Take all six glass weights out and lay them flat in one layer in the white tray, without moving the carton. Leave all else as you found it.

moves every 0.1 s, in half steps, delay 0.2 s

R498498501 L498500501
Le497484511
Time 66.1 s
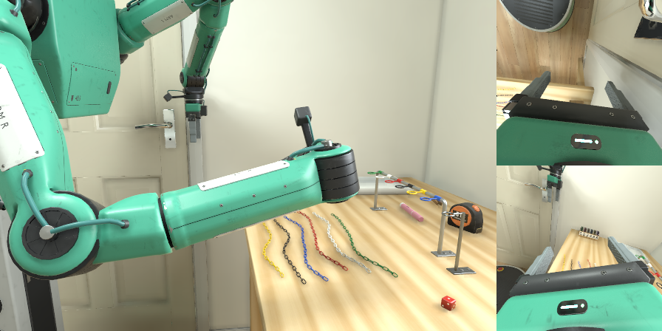C512 R520533420482507598589458519110e441542343 L450537537500600499496501600110e479426470

Le494460533
L497498503e492446547
Le489448550
Le491466532
hold
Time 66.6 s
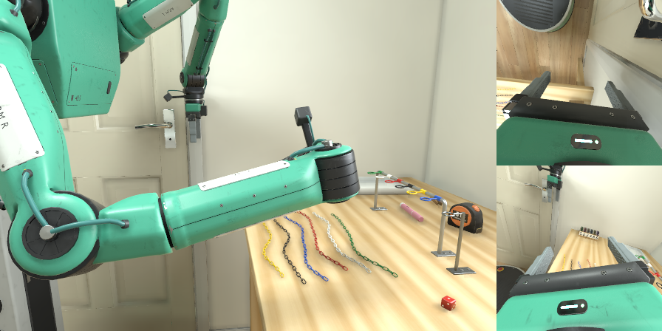C512 R520533420482507598589458519110e441542343 L450537537500600499496501600110e478418477

hold
B500498501
B502490508
B506476518
B509462528
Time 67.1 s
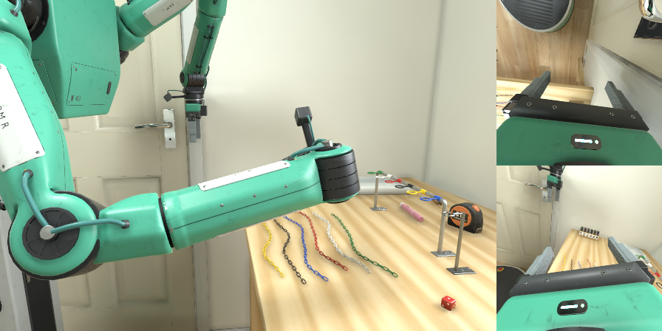C512 R520533420481507598589458520110e441542343 L450537537500600499496501600110e477414481

L501496489 B511452535
B512447539
B513447539
B512451536
B510460530
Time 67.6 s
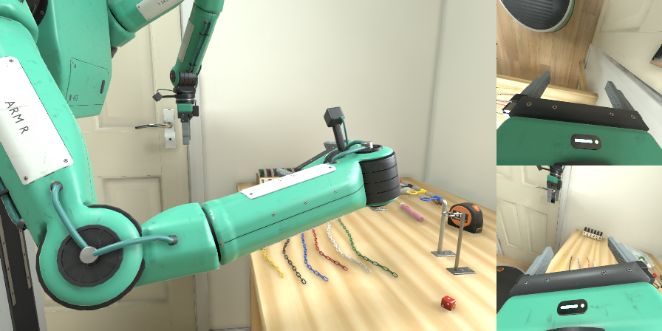C512 R529533414470506595586458530110e457542330 L444537521500600499484501599110e478414471

B506472521
B503487510
B501496505
B502497509
B504495517
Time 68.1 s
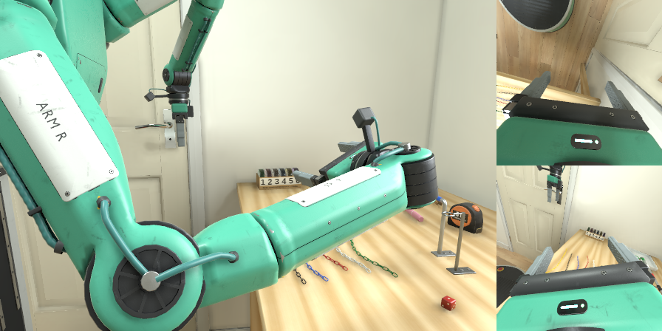C512 R535533411462506592583458537110e473542320 L442537511500600499476501597110e480414463

B505492524
B507489531
B509486539
B511484546
B512482552
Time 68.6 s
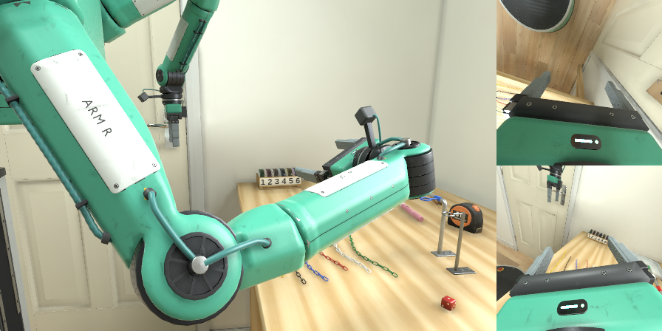C512 R537533421454507588579458544110e482542324 L435537512500600499467501594110e478414466

B513481558
B515479563
B516477568
B517476572
B518475575
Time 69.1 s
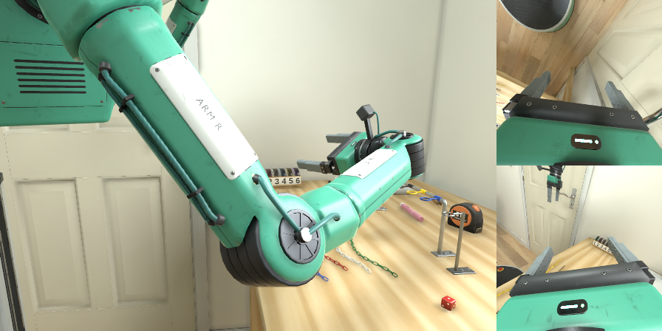C512 R538533445436507576568458561110e505542337 L419537512500600499447501585110e472414475

B519473578
B519473580
B520473581
B520472582
B520472582
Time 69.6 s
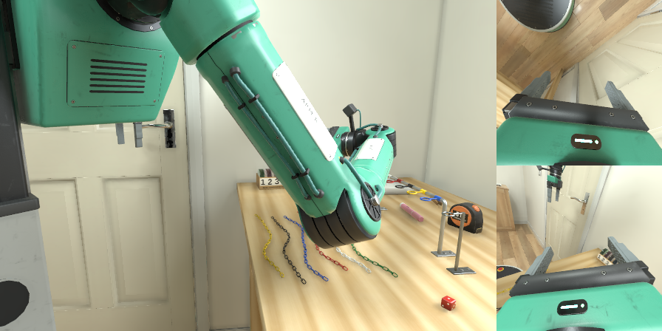C512 R533533476416507554547458578110e532542363 L399537505500600499425501566110e460414486

B520473582
B519474580
B518474577
B518475574
B517476571
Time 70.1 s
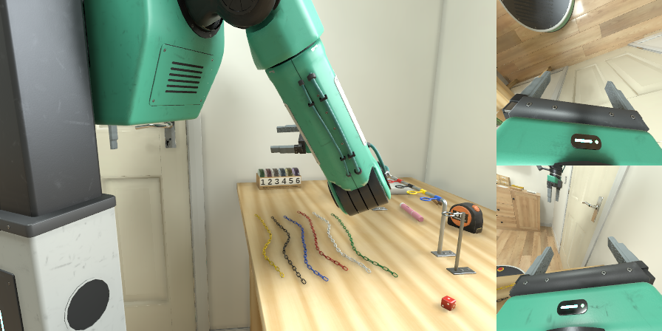C512 R517533506404507525521458589110e552542398 L381537493501600499408501539110e445414493

B516478567
B514479562
B513481556
B512483550
B510485543
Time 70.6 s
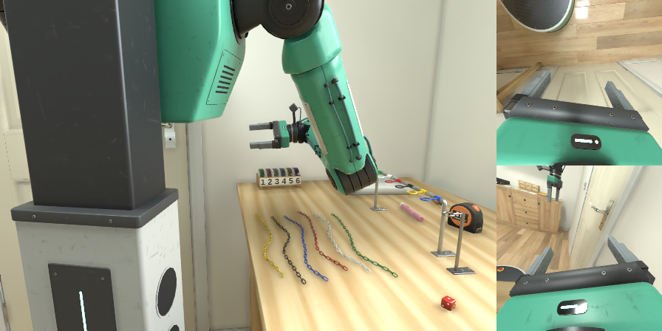C512 R497533526400507500497458591110e559542432 L370537479501600499401501515110e431414495

B508487537
B507490530
B505492522
B503495514
B502498507
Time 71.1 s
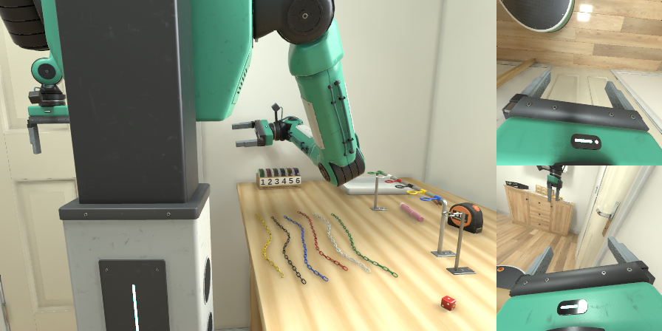C512 R484533535401507485484458590110e559542452 L365537470501600500400501500110e423414495

hold
hold
hold
hold
R532502502496502495463
R568504508492504488500
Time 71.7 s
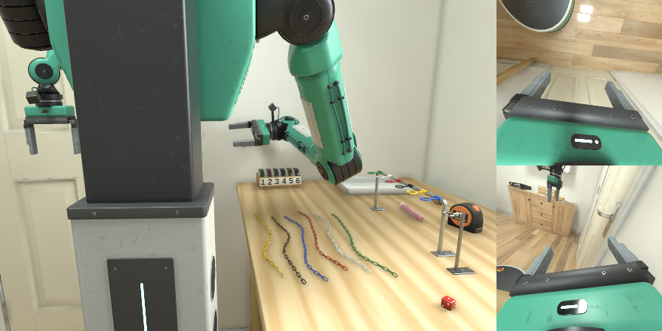C512 R482533536402507484482458589110e558542456 L364537468501600500400501498110e421414495

R590506511488506483500
R598510513486506481500
R603512513486506481500
R601514514488504481500
R599518515488504481500
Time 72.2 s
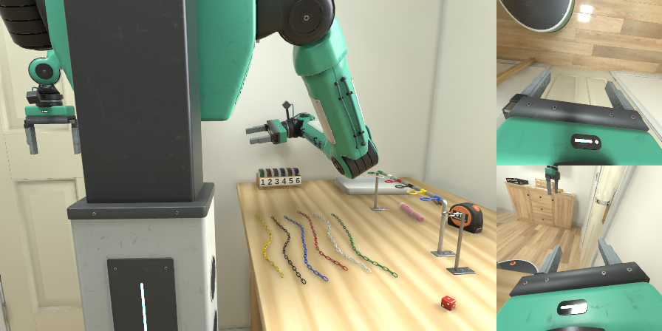C512 R501535539402517487482468593073e570537455 L364537468501600500400501498110e421414495

R599522515486506481500
R598528513486506481500
R594532512488506481500e523470514
R586538513488506481500
R574544510488506481500
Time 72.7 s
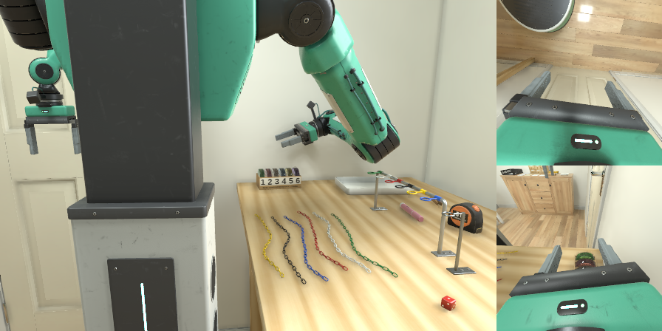C512 R529541544406532488483484597073e582527457 L364537468501600500400501498110e421414495

R551546507488506481500
R527542504489506485500
R508526499493504490500
R499508498
R499500498
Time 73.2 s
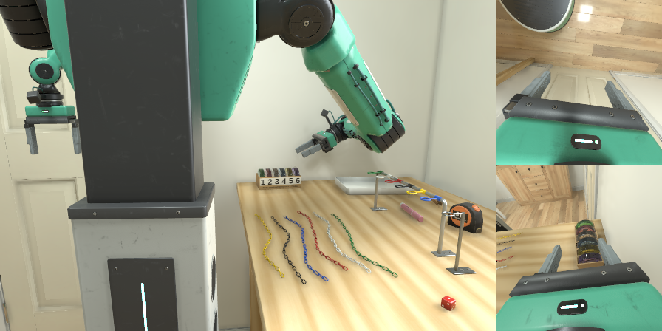C512 R547553546412545489487499599073e585521460 L365537468501600500400501498110e421414495

hold
hold
R497498497
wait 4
R497496497
R495494497
hold
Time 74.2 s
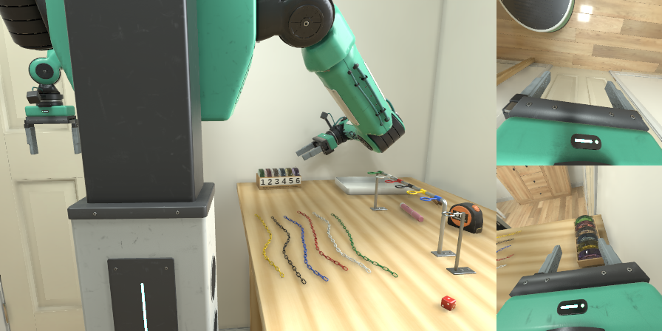C512 R547555546412547489487500599073e585521460 L364537468501600500400501498110e421414495

hold
hold
R492512507
R486528515500498500500
R483534520
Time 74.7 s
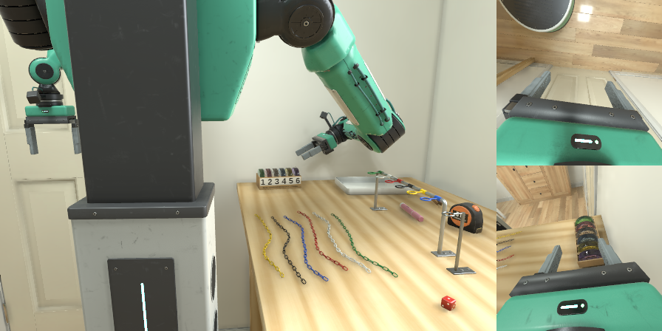C512 R547555547412547489487500599073e585521460 L365537468501600500400501498110e421414495

R483532518
R482534510
R483538499
R491532497
R495524497
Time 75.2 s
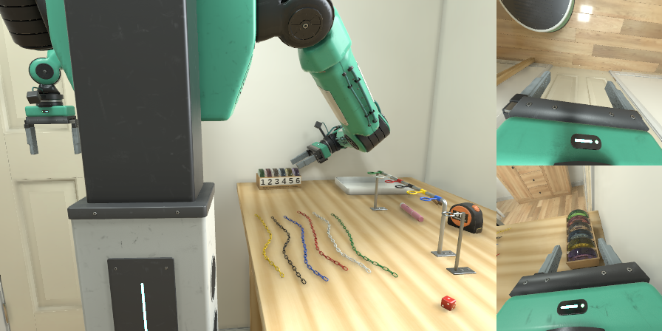C512 R542565551412546488486500599073e579522466 L364537468501600500400501498110e421414495

R497514497
R497506499
R499502498
hold
hold
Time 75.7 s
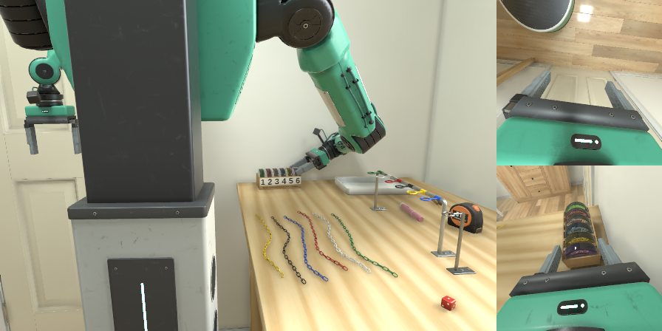C512 R541571551412547488486500599073e576523467 L364537468501600500400501498110e421414495

R499496496500500500460
R499496496500500500460
R497496499502500499460
R497496499502500499490
R499496498500500500490
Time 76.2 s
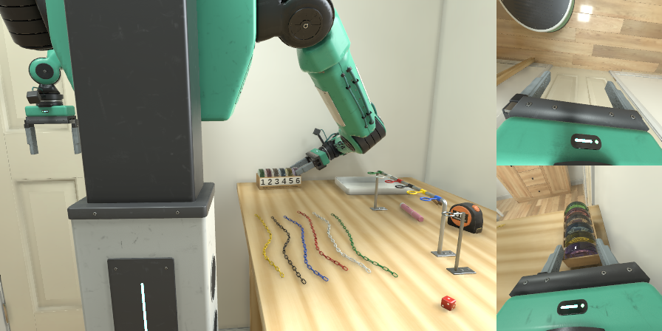C512 R542571551412547488486500599065e576523467 L365537468501600500400501498110e421414495

R499496496500500500490
hold
hold
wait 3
R497488499
R497476499
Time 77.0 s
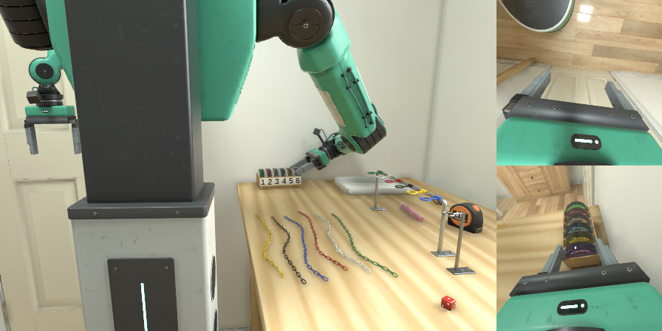C512 R542571551412547488486500599065e577523467 L365537468501600500400501498110e421414495

R499462496
R499452496
R499444496
R501440497499500498500
R518450496503496489500e517482501
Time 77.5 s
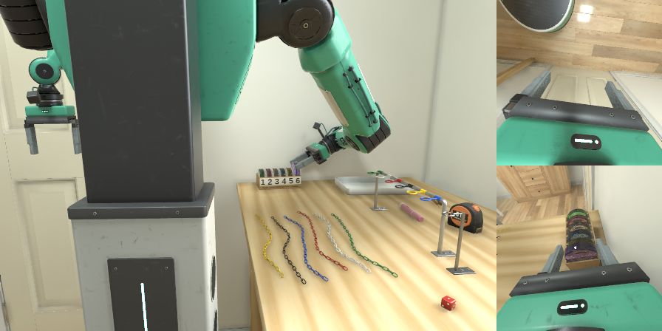C512 R542564551413547488486500599065e579522466 L365537468501600500400501498110e421414495

R538464494508494479500e523478499
R558476492512492471500
R573486492515492468500
R579492492514492466500
R579498490512490465500
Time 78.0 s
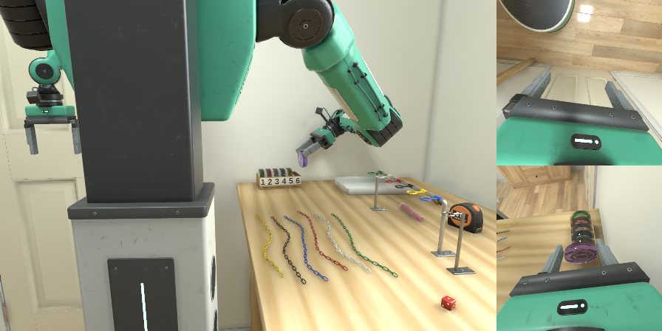C512 R550553550421560487482497598065e587517463 L364537468501600500400501498110e421414495

R577500490514490464500
R577502490514490464500
R579504490514492466500
R579506492514492466500
R579510490514492464500
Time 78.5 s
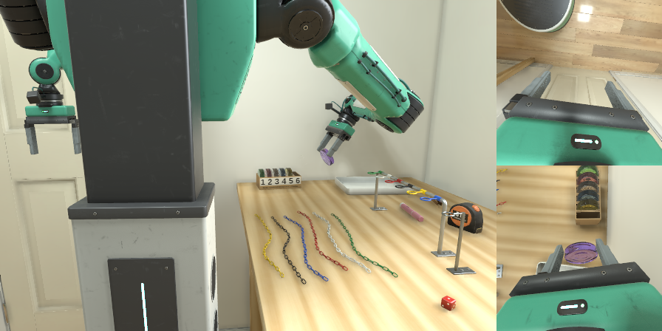C512 R572553548446584491471492595065e597508459 L364537468501600500400501498110e421414495

R577510490514492464500e519486481
R577512490514490464500
R577514492514490464500
R579516492514492464500
R577518492514492466500
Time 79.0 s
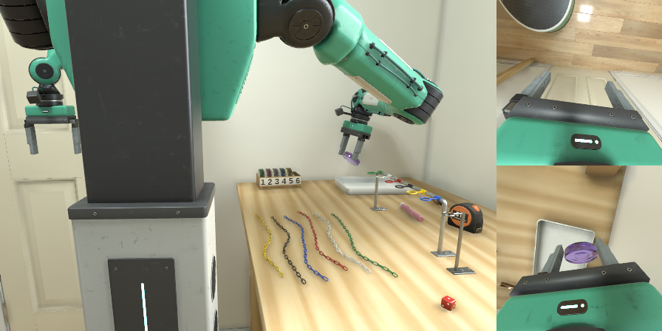C512 R594557546477597500460491591065e604502452 L365537468501600500400501498110e421414495

R577522492514492466500
R575524491514492464500
R569528493514490464500
R561534493514492464500
R544536494512492467500
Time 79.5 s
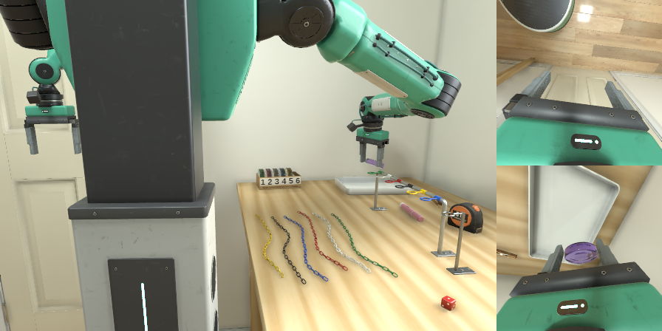C512 R616564544510599512450494586065e610498445 L365537468501600500400501498110e421414495

R526530496512494471500
R508516498507496483500
R499504498504498492500
hold
R497498497
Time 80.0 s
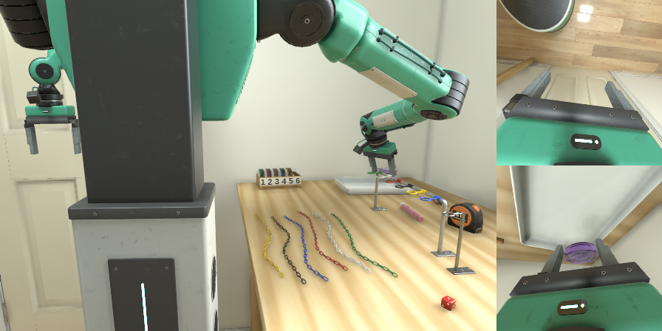C512 R627573544534591524443500582065e611499440 L365537468501600500400501498110e421414495

hold
hold
hold
R501506497
R503518497500502500500
R504526499
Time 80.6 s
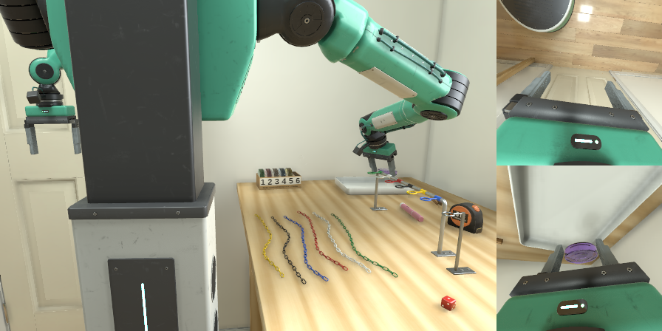C512 R627573544535591524443500582065e611499440 L365537468501600500400501498110e421414495

R504524501
R507522502
R506520505
R505512503
R503506501
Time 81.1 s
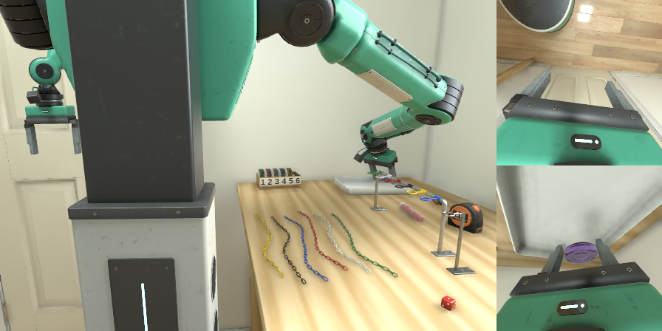C512 R629580544535591524444500583065e609503442 L365537468501600500400501498110e421414495

R500502500
R500500500502500499510e493512504
R500498500502500499505
R499498496500500500500
hold
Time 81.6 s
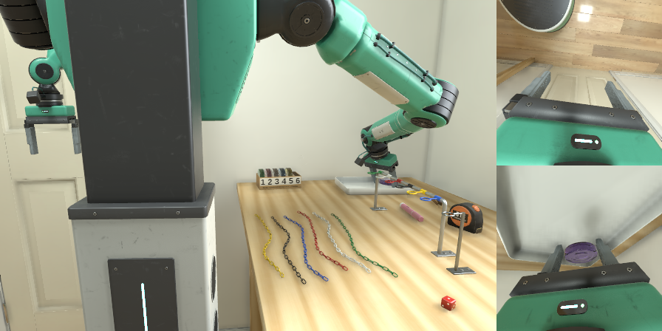C512 R630583545535591524444500583074e607505443 L364537468501600500400501498110e421414495

hold
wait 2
R497490497
R494478495
R491462492
R485450492499500503503
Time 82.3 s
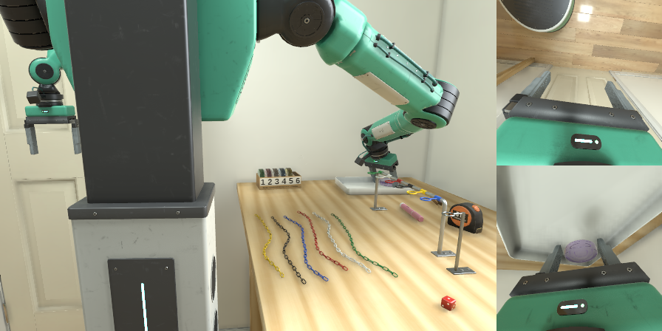C512 R630582545535591524444500583070e608505442 L365537468501600500400501498110e421414495

R473446496495502510500
R460446498492506521500
R442452502488508529500
R425460503488508533500
R415468504486508536500
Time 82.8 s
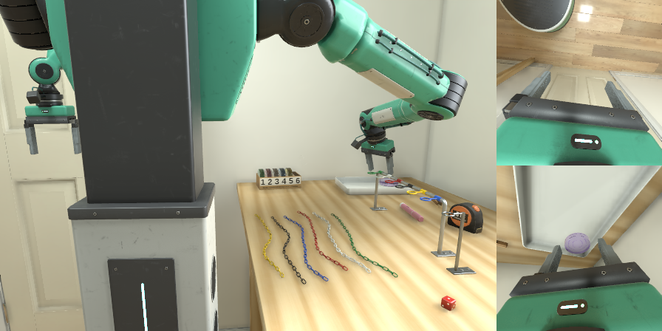C512 R623569544525595519446497584073e611500441 L364537468501600500400501498110e421414495

R413472504486510536500
R413476504486510536500
R413480503486508536500e473524534
R413480504488508535500
R411484503486508536500
